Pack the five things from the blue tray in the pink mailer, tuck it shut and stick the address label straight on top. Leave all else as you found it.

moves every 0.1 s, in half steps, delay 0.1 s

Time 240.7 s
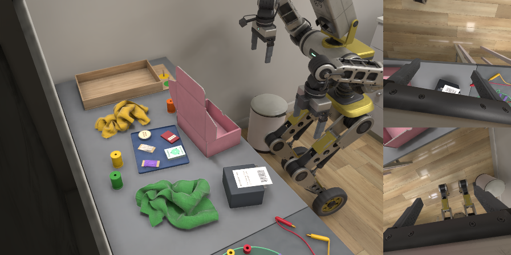C541 R563665550500600500469500595110e584623617 L587682457500600500531500405110e658640465

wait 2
L502502501500502500500
L504504501500506497500
L507508501500510494500
L508512499500514494500e500496503
L511514502500520494500e503496503
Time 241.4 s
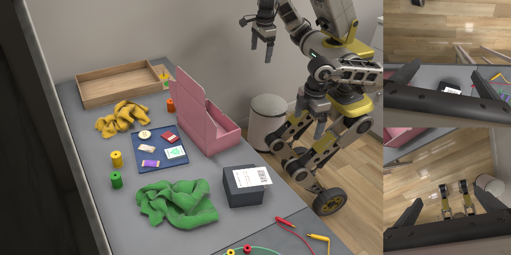C541 R563665550500600500469500595110e584623617 L589683457503600500525499403110e658640465

L514516502501524493500e502498501
L518520500501526490500e502498501
L521522500501530487500e502498501
L524524500501534487500e504498501
L525528495502538489500e507498501
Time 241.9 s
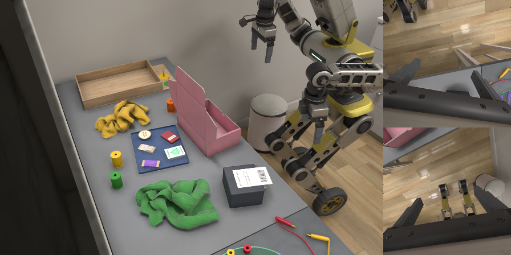C541 R563665550500600500469500595110e584624617 L593688458511599499500499400110e659639465

L526528491501540490500e511498499
L527530484498544493500e517500499
L525534471493548496500e525502498
L519534453485554503500e537506497
L508532438475560513500e549512495
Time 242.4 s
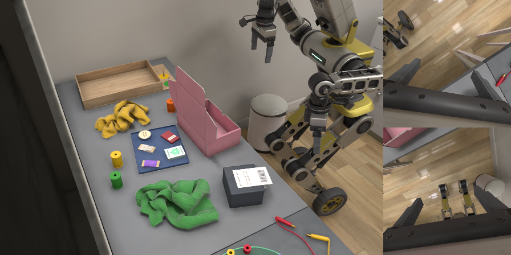C541 R563665550500600500469500595110e584623617 L600697452515598489459496409110e663639465

L494526434469564521500e558520492
L480520440465568522500e558528492
L468514454460574521500e555532492
L455508472457580519500e550538491
L443498496455586519500e546544490
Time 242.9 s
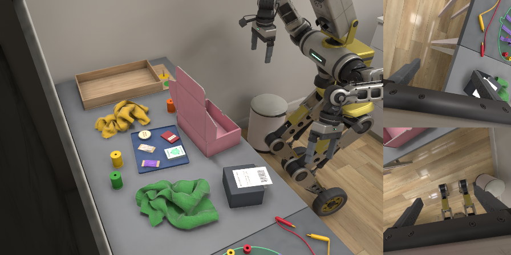C541 R563665550500600500469500595110e584624617 L596703437480589459417462458110e677645463

L429488518449590522500
L418466537445588529500
L413438552447580539500e529550491
L415412561450572549500e522554490
L423392571450568555500e514550491
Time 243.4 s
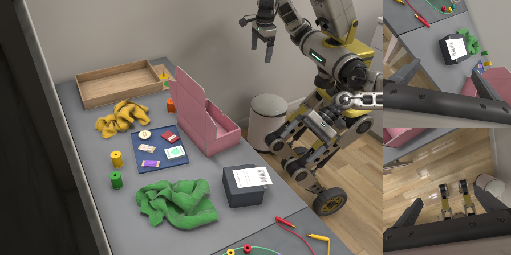C541 R563665550500600500469500595110e584624617 L575693446425553462434442548110e688658461

L438382587450566555500e508546491
L456384605447566555500e501546490
L478392624444566555500e496546489
L500406640441566552500e488540490
L521424650438566550500e481538489
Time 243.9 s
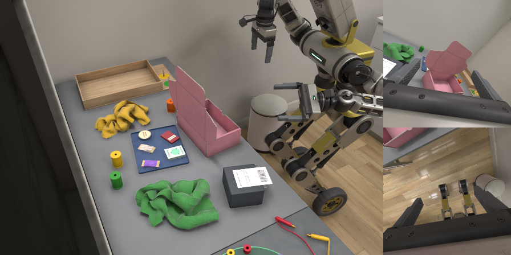C541 R563665550500600500469500595110e584623617 L563663474400497508508465593110e689671458

L539446656435566547500e475532489
L555468653434566546500e474526488
L569496647431566543500
L576520635429564542500
L582544616429560539500e463514491
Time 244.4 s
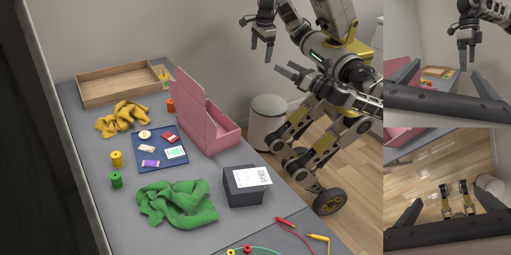C541 R563665550500600500469500595110e584624617 L577654515431485571563537568110e682679455

Re499496502 L583564596427558535500e467502492
L580578572428556531500e464496493
Re499500502 L579592555421558530500e460492494
Re500502500 L567596526425552525500e463488494
L554590502429546521500e464488498
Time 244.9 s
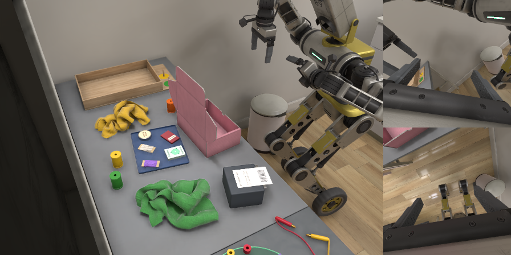C541 R563665550500600500469500595110e584623617 L598674536476530592561578491110e673680453

L544586483432542518500e466482500
L534578466433538516500e472480499
L528566453436534513500e473480500
L519556445441528510500e480478501
L513544440444524507500e480478501
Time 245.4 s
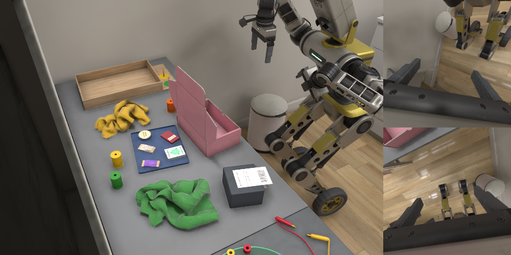C541 R563665550500600500469500595110e584624617 L608695528497578562535559427110e665675453

L508532438448520505500e482478503
L507522440452518503500e485480503
L504514443458514503500e489480504
L502508449461510503500e490482502
L501504456466508502500e489484504
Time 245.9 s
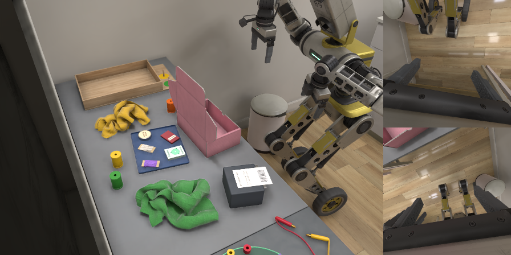C541 R563665550500600500469500595110e584624617 L610702512500598522519522404110e661670453

L500500463473506500500e493486502
L501498469479504500500e496488502
L501496477484504500500
L501498487492502501500
hold
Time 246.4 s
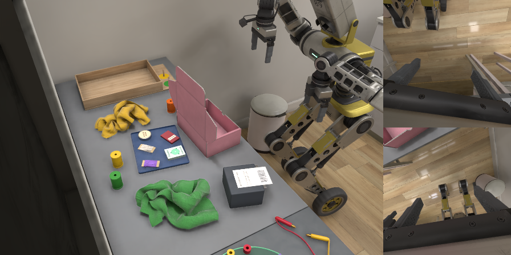C541 R563665550500600500469500595110e584623617 L610702503500600501514501401110e660666454

L498500499
hold
L500500500
hold
R500494500 L500494500
R500482500e501482498 L500482500e499480502
R500466500e500464500 L500466500e500462500
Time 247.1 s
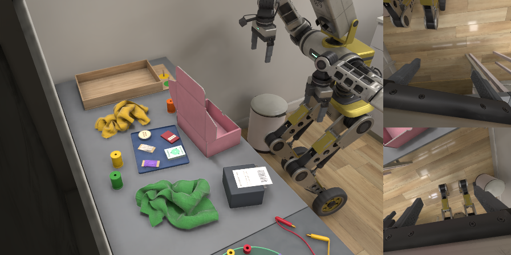C541 R563664550500600500469500595110e584623617 L610701503500600501514501401110e660666454

R500454500e500456500 L500454500e499452502
R500448500e503458497 L500448500e497452500
R500450500e503460497 L500452500e496456502
R500458500e500460500 L500458500e497460500
R500464500e499460502 L500462500e498460499
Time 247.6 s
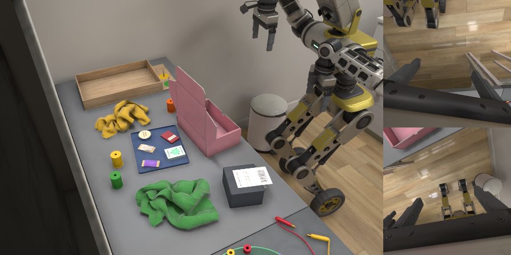C541 R563651550500600500469500595110e585613617 L610688503500600500514500401110e659655454

R500466500e499460502 L500466500e500460500
R500476500e497464503 L502478501e501468498
R500492500
hold
hold
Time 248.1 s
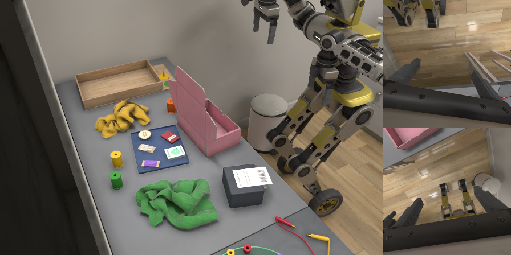C541 R563645550500600500469500595110e584603617 L610682503500600500514500401110e660646454

hold
L500498500
B502500502
B511500509
B525500521
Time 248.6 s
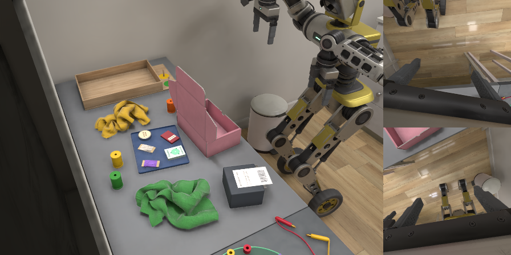C541 R562645549500600500469500595110e584604617 L610682502500600500514500401110e660647454

L497500497 B539501532
R495502496 B549502541
B556503548
B560503551
B559503550
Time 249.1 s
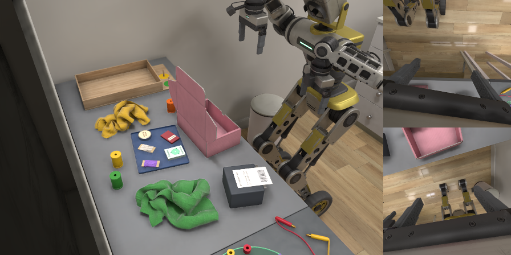C541 R546645526500600500455500590110e560604599 L599682487500600500528500404110e656647447

B554502546
L503500500 B545502539
B534501529
L502500501 B520500517
R502498504 B508500506
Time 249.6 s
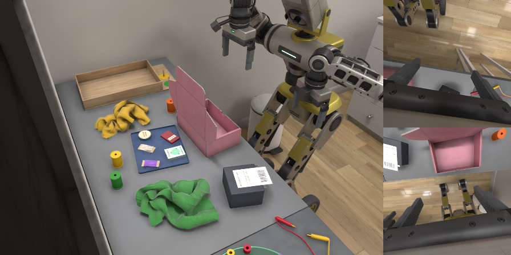C541 R532645501500600500443500582110e534604573 L591682470500600501542501409110e653647438

B509500497
B521500490
B537500485
B549499481
B557499478
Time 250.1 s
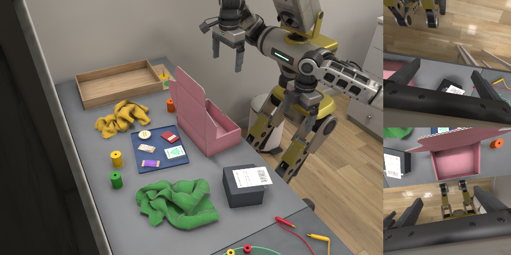C541 R521645497500600500445500584110e525604569 L579682464500600500540500408110e643647432

L497500500 B561499476
B560499476
B555498478
B546499482
B535499486
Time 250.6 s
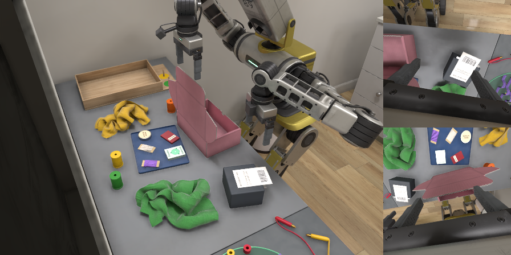C541 R488645488500600500453500588110e500604559 L543682450500600501531501405110e604647413

B522500491
hold
hold
R500498500500502500500 B500500500
R472494489500516500500
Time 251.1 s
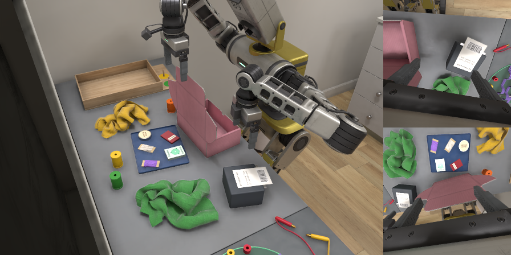C541 R481645486500600500455500589110e491604557 L535682448500600500529500404110e591647407

R445492478500530500500
R444490488500536500500
R448494508500538500500
R452502527500536500500
R459514541500536500500
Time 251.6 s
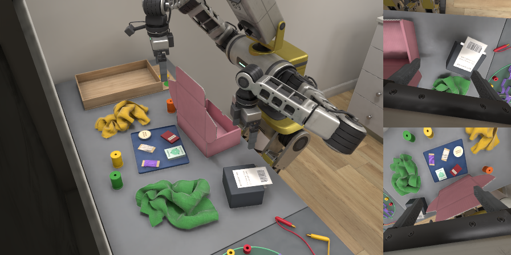C541 R467643485500600500482500598110e489607551 L534682447500600500529500404110e591647407

R467530541500536503500e489490543
R472544532502538501500e490494536
R475554523500538500500e486502528
R476562519500536500487e485506524
R478566516500536500500e480512520
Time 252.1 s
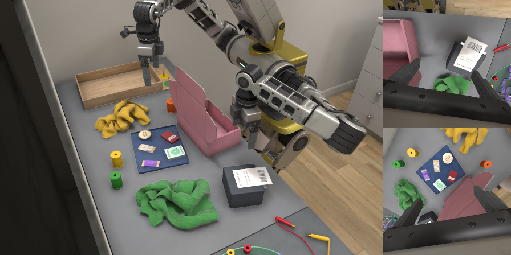C541 R459654494500600500517500598109e485606560 L534682447500600501529501404110e591647407

R478570513500536500489e471520518
R480572511500536500500e468526515
R480572511500536500490e467530514
R478572510500536500500e474528509
R478574510500538500489e473530506
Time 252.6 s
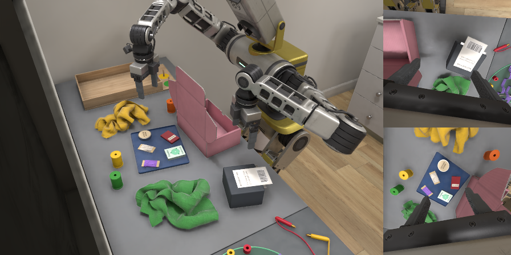C541 R453673498500600500550500587076e478612565 L534682447500600500529501404110e591647407

R481574510500538500500e468538509
R481574510500536500500e469538508
R478576510500536500500e472540505
R478582510502536501500e472544505
R483594507500528500500e473548500
